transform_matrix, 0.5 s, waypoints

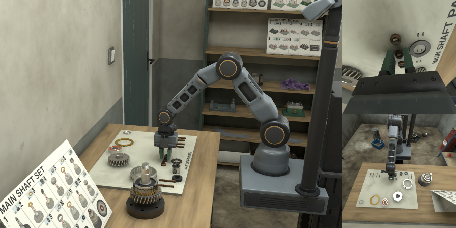R 504 -46 39, 0 0 -100, -100 2 0, 22. Base. Camera 269 1510 793, 13 -93 -34, -99 -15 2
matrix: -0.017 -1.000 0.000 0.504 -1.000 0.017 0.001 -0.046 -0.001 0.000 -1.000 0.039; gripper: 0.022
base: 0.000 0.000 0.000

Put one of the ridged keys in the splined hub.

matrix: -0.017 -1.000 0.001 0.504 -1.000 0.017 0.001 -0.046 -0.001 -0.001 -1.000 0.038; gripper: 0.002
